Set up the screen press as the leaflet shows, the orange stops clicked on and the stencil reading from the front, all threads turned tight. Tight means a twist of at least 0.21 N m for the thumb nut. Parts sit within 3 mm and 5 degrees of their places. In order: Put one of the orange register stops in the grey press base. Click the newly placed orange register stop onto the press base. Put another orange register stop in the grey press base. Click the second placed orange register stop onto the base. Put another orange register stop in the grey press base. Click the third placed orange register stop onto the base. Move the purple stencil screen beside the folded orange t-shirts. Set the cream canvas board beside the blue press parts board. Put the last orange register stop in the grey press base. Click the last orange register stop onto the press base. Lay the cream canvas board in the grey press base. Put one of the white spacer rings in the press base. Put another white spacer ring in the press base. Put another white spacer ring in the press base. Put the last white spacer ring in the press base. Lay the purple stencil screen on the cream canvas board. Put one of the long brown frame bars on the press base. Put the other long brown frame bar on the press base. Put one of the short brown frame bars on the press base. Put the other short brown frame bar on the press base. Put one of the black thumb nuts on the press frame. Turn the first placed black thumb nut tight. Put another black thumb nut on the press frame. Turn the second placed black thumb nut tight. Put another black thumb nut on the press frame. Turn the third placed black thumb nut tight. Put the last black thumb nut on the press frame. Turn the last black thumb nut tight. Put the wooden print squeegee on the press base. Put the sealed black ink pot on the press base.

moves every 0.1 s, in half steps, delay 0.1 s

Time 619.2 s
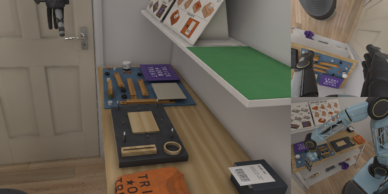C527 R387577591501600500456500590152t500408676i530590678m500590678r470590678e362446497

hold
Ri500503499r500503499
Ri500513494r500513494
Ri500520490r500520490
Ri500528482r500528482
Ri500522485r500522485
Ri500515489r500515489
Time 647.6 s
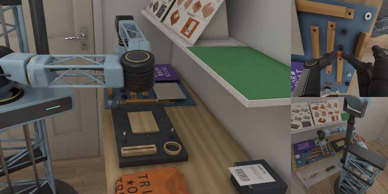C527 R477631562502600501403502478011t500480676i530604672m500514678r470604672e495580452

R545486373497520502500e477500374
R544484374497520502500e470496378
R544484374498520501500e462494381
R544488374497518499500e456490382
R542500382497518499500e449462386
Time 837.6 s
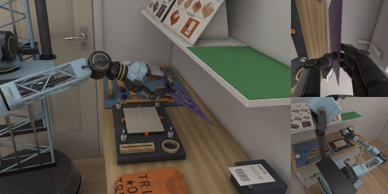C527 R524602474593533516532405506000t500483673i530501677m500502677r470503676e361599406

hold
R489500502
R476500503
R454500504m500478486r500483489
R437500507
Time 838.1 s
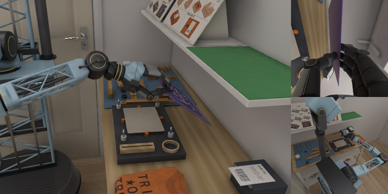C527 R521602475593532516532405506000t500483673i530501677m500502677r470503676e359600406

R421500508501500497500
R412502508
R408502510
R410502509500500500500
R422504509
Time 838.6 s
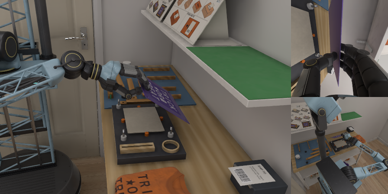C527 R498603477594531516531405506000t500483673i530501677m500502677r470503675e340604404

R439506506500500500500
R464512505
R480514502500500500500
R494512501
R498506501
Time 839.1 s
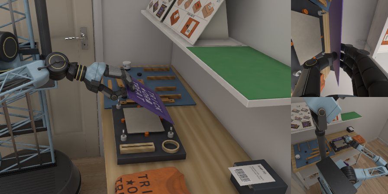C527 R487606478594531515530405506000t500483673i530501677m500502677r470503675e327608405

R500504500
hold
hold
R500498500
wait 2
R501506502
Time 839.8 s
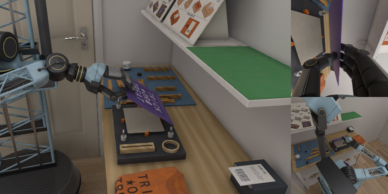C527 R487607478594531515531405506000t500483673i530501677m500502677r470503675e327608405

R499514503
R496522500
R490526499
R483532499
R477538497
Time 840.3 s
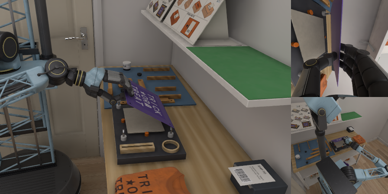C527 R485612478594531515530405506000t500483673i530502677m500501677r470502675e325613406

R477546497
R479550496i500483490r500485491
R483552499e468526512
R485550498e474516511
R488546500e480502505
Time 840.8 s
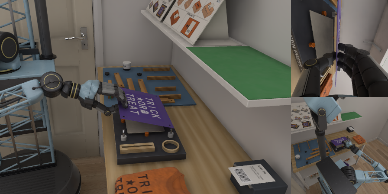C527 R480625477594531515530405506000t500482674i530501676m500501677r470501674e316623410

R492542498e486486499
R495536499e489484497
R497530499t500519493r500488493e495490499
R498522501e500496500
R500514500e499498498
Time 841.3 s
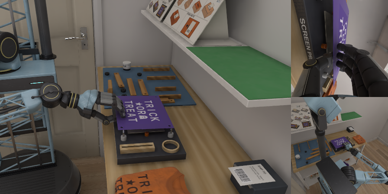C527 R478634477594530515530405506000t500479675i530500676m500500676r470499673e312623411

R499506498t500523491i500484491m500479487r500488494e503498501
R499504498e502496499
Re502496499
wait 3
R503502498499502503500
R506500499
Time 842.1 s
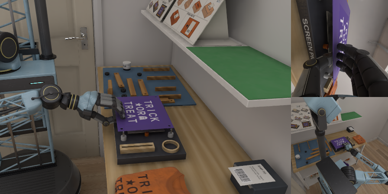C527 R478635477594530515530405506000t500480676i530500675m500499675r470499673e312624411

R511500498500502500500t500523490m500480488r500489494
R509500499500502500500
R506502499
R504502500
R503502501
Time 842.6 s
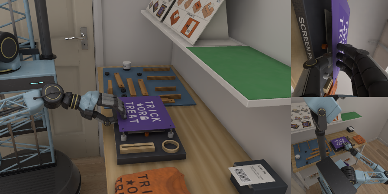C527 R480635476594531514530405505000t500479676i530499675m500499675r470499673e314625411

R503502501
R504502500t500524489i500485492r500490495
R504502500
hold
R501500502499500503500
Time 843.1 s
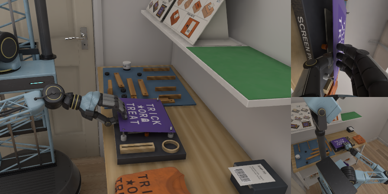C527 R481636476594531514530405505000t500479676i530499675m500499675r470499674e315626411

R501502502499500505500e512468488
R500504500498500513500e518444480
R503508501497500518500
R503510501496500521500t500524489m500481489
R500500500501500497500
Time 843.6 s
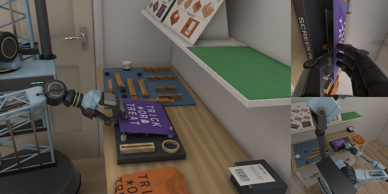C527 R481636476592538513537407506000t500480675i530499675m500499675r470499674e318616408

R498500501500500493500
hold
hold
R499502498
R499502498500500500500
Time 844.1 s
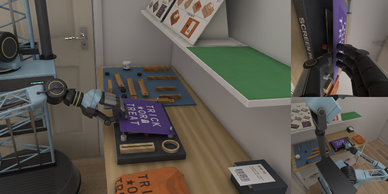C527 R481636477592538513537407506000t500479676i530499675m500499675r470499674e318616408

R499500498499500503500
Rt500525488i500487493m500482490r500491495e508468493
Re507460491
Re507458491
Re507456491
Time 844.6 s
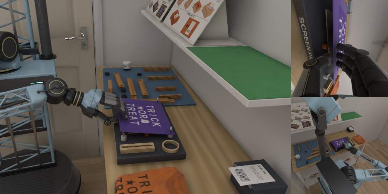C527 R481636476591539513538408506000t500479676i530499675m500499675r470499674e319612407

Re503466493
R499496498499500494500
R499492498500500488500e483540510
R501490497501500486500e478552513
R501490497502500487500e481548516
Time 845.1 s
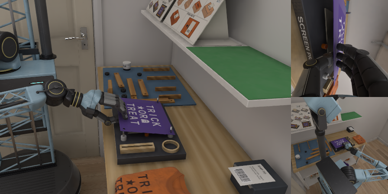C527 R481635476593535513534406506000t500479676i530499675m500499675r470499674e318611407

R502490499501500490500e488536512
R502490499500500493500t500526487m500483490r500492496e493526509
R502488499500500493500e495522508
R502488499500500493500e495522508
R502490499500500493500e493524509
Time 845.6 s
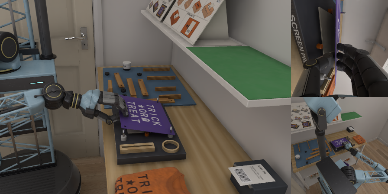C527 R481632476596526514526403505000t500480675i530499675m500499675r470499674e315620409

R504488500500500493500e497520507
R505484501500500493500
R504488500
hold
hold
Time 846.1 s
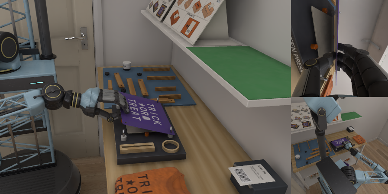C527 R482629476597521514521402504000t500480675i530499675m500499676r470500674e314624411

hold
R503496501
R504492500498500501500
R505490501e510496497
R505490501498500501500i500487494m500483491e509502499
R505490501e510506501
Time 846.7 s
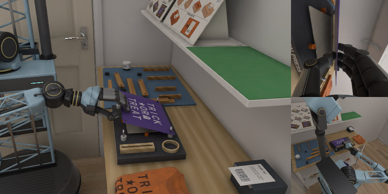C527 R483627477597522514521402504000t500480675i530499675m500499676r470500674e316623410

R507488500e507506500
R507490500e504510500
R507490500
R507490500501500497500
R507490500
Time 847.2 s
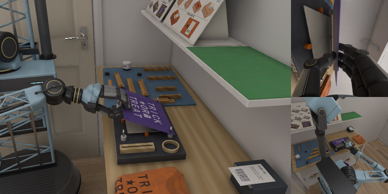C527 R484625477596522514522403505000t500480675i530499676m500499676r470500674e317623410

R507490500
R507488500498500497500
R505488501
R500500500500500500500
R502502499
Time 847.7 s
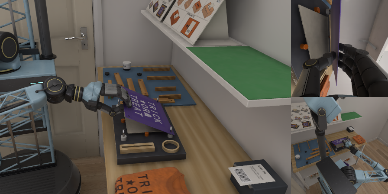C527 R485622477597521514521402505000t500479675i530499676m500498676r470500674e318623410

R503500501499500498500t500528486i500488493m500485491r500492496
hold
hold
hold
hold
R500506500
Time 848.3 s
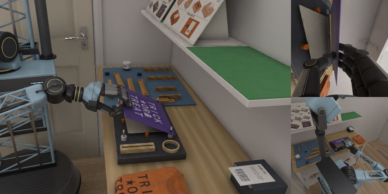C527 R485623477597522514521402504000t500480675i530499676m500499676r470500675e318623410

R497514499
R495516499498500501500
R496514500499500503500
R498508501
R500504500
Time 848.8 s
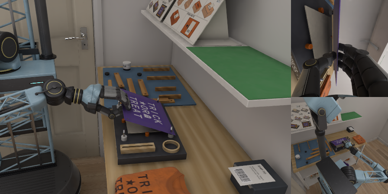C527 R484626477596522514522403505000t500480675i530499676m500499676r470500674e317625410

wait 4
Rm500485492r500493497
hold
Re502496496
hold
Re502500496
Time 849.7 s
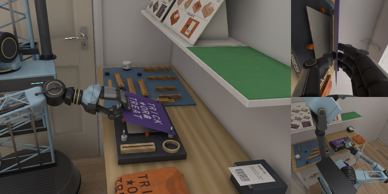C527 R483626477596523514522403505000t500480675i530499676m500499676r470500675e317624410

hold
Re502502496
hold
Re502500496
Re502500496
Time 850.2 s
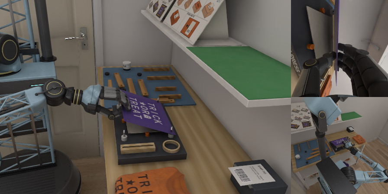C527 R484626477596523514522403505000t500480675i530499676m500499676r470500675e317625410

hold
Re501500497
hold
Re501502497
hold
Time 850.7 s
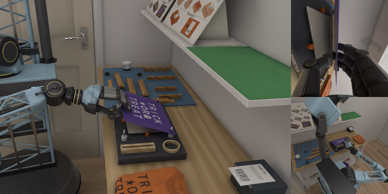C527 R484626477596523514522403505000t500480675i530499676m500499676r470500675e318625409

hold
hold
hold
Rt500528486i500489494
Re499484494
Re502468492
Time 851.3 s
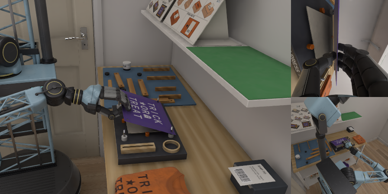C527 R484626477596523514522403505000t500480675i530499676m500499676r470500675e318625409

Re501464490
Re502466492
R502500499499500498500
R502496499501500495500
R502496499502500492500e492552514
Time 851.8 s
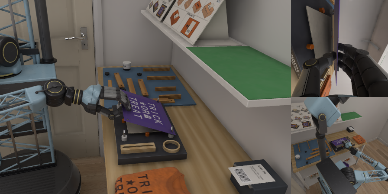C527 R484626477597522514521402505000t500480675i530499676m500499676r470500675e318618407

R502496499499498491500e492560518
R500494500500500493500
R500492500501500495500
R500492500
R500492500
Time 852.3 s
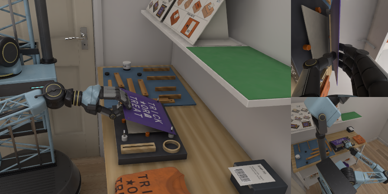C527 R484624477598516514516401504000t500480674i530499676m500499676r470501675e317629410

R500490500499500498500m500486492
R498488501
R498488501501500497500
R499488498
R499488498501500497500
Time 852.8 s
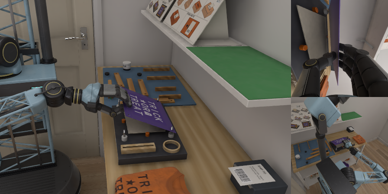C527 R484622477598515514515401504000t500480674i530499676m500500676r470501675e317629410

hold
hold
hold
hold
R495504499t500528485i500490495r500490495
R493512497500498500500
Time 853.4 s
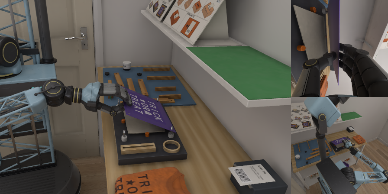C527 R484621477598515514514401504000t500480674i530499676m500500676r470502676e317629410

R492516498e487492501
R490518499501500502500e485488498
R489522497e487492501
R489522497499500503500e485498502
R492522498e488500503
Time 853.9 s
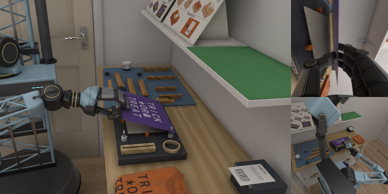C527 R482626476598515514515401504000t500481674i530499676m500500676r470501675e314628410

R492522498500500504500e492498502
R492522498499500505500e493494500
R495520499499500505500e495494499
R495516499
R497510499499500503500
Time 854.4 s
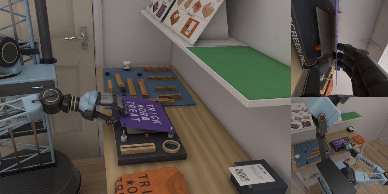C527 R481632476597519514518402505000t500481674i530499676m500500676r470501675e312629411

R497504499
hold
hold
R500500500501500502500
R502496499
R504492500504500502500e507494496
